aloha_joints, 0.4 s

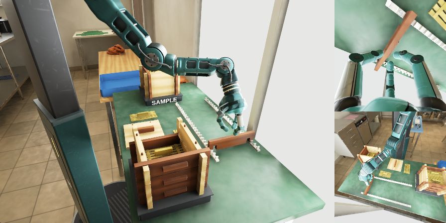R joints 52 34 55 -36 -69 -107, 368 -455 94, 9 -5 -99, 44 90 0, 25, tips 0 -27 152, 15 9 153, -15 9 152. Torso joints 826. Base. Camera -263 -769 562, 58 64 -50, 73 -68 -2
[0.908, 0.601, 0.968, -0.620, -1.209, -1.868, 0.17, 0.000, -0.027, 0.152, 0.015, 0.009, 0.153, -0.015, 0.009, 0.152, 0.826, 0.000, 0.000, 0.000]

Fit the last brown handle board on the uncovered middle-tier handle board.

[0.900, 0.606, 0.941, -0.625, -1.185, -1.840, 0.17, 0.000, -0.028, 0.153, 0.015, 0.009, 0.153, -0.015, 0.009, 0.152, 0.826, 0.000, 0.000, 0.000]
